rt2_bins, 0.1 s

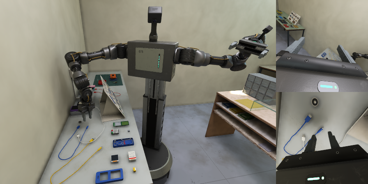R 463 -348 78, 6 -4 -100, -98 20 -7, 40. L 350 519 612, 91 -41 -11, -38 -90 20, 110. Base. Camera 1130 327 696, -84 -34 -41, -39 92 2

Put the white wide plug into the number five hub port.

0 144 132 128 128 129 115 162 128 128 128 128 128 128 0 128 128 128
